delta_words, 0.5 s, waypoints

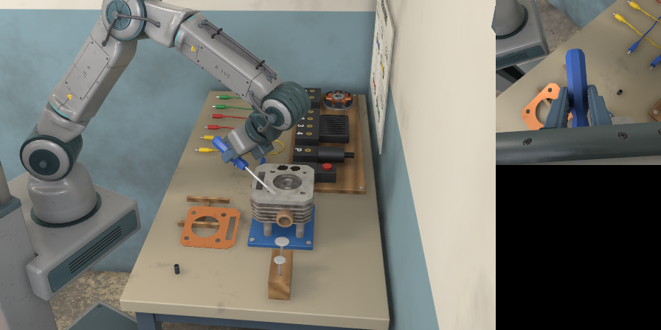R -52 617 1030, -47 73 49, 73 1 69, 22. Base. Camera 1619, -2 53 85, 100 3 0

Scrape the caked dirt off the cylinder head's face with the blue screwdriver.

R right 34 down 2 near 3 tipaway 0 close 22 B500500501
